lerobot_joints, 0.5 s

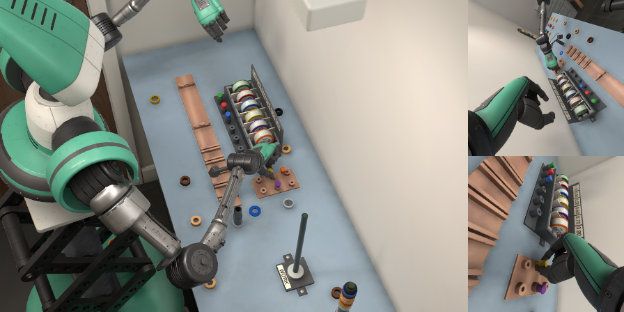R joints 38 48 -51 107 35 -46 -18, 540 -153 28, 42 -23 -88, 50 87 1, 2, tips 14 31 124, 17 52 124, 6 44 68, -10 40 60, -21 40 54. L joints 56 33 -15 96 80 -101 -70, 540 183 285, 40 -7 -91, 17 98 0, 16, tips 15 -25 124, 15 -68 126, 6 -44 74, -10 -40 66, -21 -39 60. Torso joints 242. Base. Camera -47 -1054 1540, 27 53 -80, 89 -46 0
{"right_j1.pos": 37.6, "right_j2.pos": 47.7, "right_j3.pos": -51.1, "right_j4.pos": 106.5, "right_j5.pos": 35.1, "right_j6.pos": -46.5, "right_j7.pos": -17.6, "right_grip.pos": 2, "right_thumb_x.pos": 14.3, "right_thumb_y.pos": 31.2, "right_thumb_z.pos": 124.0, "right_index_x.pos": 16.7, "right_index_y.pos": 52.1, "right_index_z.pos": 124.4, "right_middle_x.pos": 6.2, "right_middle_y.pos": 43.7, "right_middle_z.pos": 68.1, "right_ring_x.pos": -9.7, "right_ring_y.pos": 40.1, "right_ring_z.pos": 60.2, "right_little_x.pos": -20.8, "right_little_y.pos": 40.5, "right_little_z.pos": 54.5, "left_j1.pos": 56.1, "left_j2.pos": 32.6, "left_j3.pos": -14.9, "left_j4.pos": 96.0, "left_j5.pos": 80.1, "left_j6.pos": -100.5, "left_j7.pos": -70.3, "left_grip.pos": 16, "left_thumb_x.pos": 15.3, "left_thumb_y.pos": -25.3, "left_thumb_z.pos": 124.3, "left_index_x.pos": 15.0, "left_index_y.pos": -68.3, "left_index_z.pos": 125.7, "left_middle_x.pos": 6.2, "left_middle_y.pos": -43.7, "left_middle_z.pos": 73.9, "left_ring_x.pos": -9.8, "left_ring_y.pos": -40.2, "left_ring_z.pos": 65.6, "left_little_x.pos": -21.0, "left_little_y.pos": -38.7, "left_little_z.pos": 59.8, "t1.pos": 242.2, "forward.pos": 0.0, "left.pos": 0.0, "turn_left.pos": 0.0}

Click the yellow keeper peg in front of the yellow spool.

{"right_j1.pos": 40.9, "right_j2.pos": 48.6, "right_j3.pos": -49.7, "right_j4.pos": 110.9, "right_j5.pos": 38.5, "right_j6.pos": -51.9, "right_j7.pos": -17.6, "right_grip.pos": 0, "right_thumb_x.pos": 18.1, "right_thumb_y.pos": 56.6, "right_thumb_z.pos": 114.7, "right_index_x.pos": 20.5, "right_index_y.pos": 32.3, "right_index_z.pos": 114.7, "right_middle_x.pos": 6.2, "right_middle_y.pos": 43.7, "right_middle_z.pos": 64.0, "right_ring_x.pos": -9.7, "right_ring_y.pos": 40.6, "right_ring_z.pos": 57.4, "right_little_x.pos": -21.1, "right_little_y.pos": 40.9, "right_little_z.pos": 51.6, "left_j1.pos": 56.1, "left_j2.pos": 32.6, "left_j3.pos": -14.9, "left_j4.pos": 96.0, "left_j5.pos": 80.1, "left_j6.pos": -100.5, "left_j7.pos": -70.3, "left_grip.pos": 16, "left_thumb_x.pos": 15.5, "left_thumb_y.pos": -25.6, "left_thumb_z.pos": 124.2, "left_index_x.pos": 14.8, "left_index_y.pos": -68.1, "left_index_z.pos": 125.6, "left_middle_x.pos": 6.1, "left_middle_y.pos": -43.3, "left_middle_z.pos": 73.7, "left_ring_x.pos": -9.9, "left_ring_y.pos": -40.2, "left_ring_z.pos": 65.4, "left_little_x.pos": -20.6, "left_little_y.pos": -38.6, "left_little_z.pos": 59.8, "t1.pos": 242.2, "forward.pos": 0.0, "left.pos": 0.0, "turn_left.pos": 0.0}
